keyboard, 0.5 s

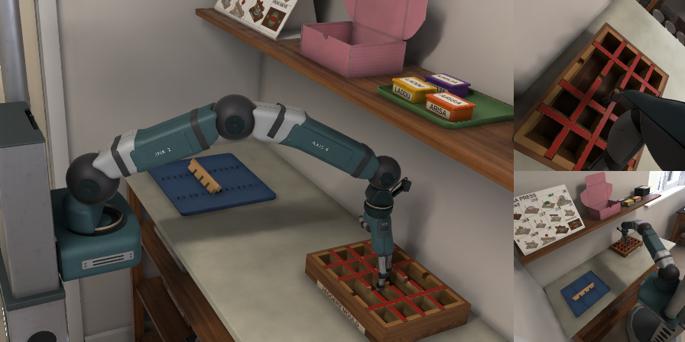R 315 829 1329, -19 80 57, 24 60 -76, 96, tips 15 -36 106, 27 123 115, 5 142 108. Base. Camera 908, 2 42 91, 100 -5 0

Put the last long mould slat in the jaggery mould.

> d10 w2 e8 index 1 -4 3 middle -8 11 -10
